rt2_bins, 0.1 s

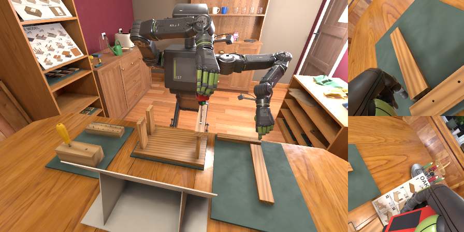R 484 139 1136, 9 -13 -99, 90 43 3, 36, tips 15 20 124, 21 71 125, 4 72 125, -12 72 121, -27 86 110. L 310 422 844, -1 14 -99, -100 -4 0, 29, tips 15 -17 124, 15 -78 125, 7 -43 74, -10 -40 66, -21 -39 60. Base. Camera 1055 164 1397, -81 -20 -56, -24 97 0

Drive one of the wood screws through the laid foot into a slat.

0 127 128 125 128 128 128 199 128 128 128 128 128 128 128 128 128 128 128 128 128 128 128 128 128 128 128 128 128 177 128 128 128 128 128 128 128 128 128 128 128 128 128 128 128 128 128 128
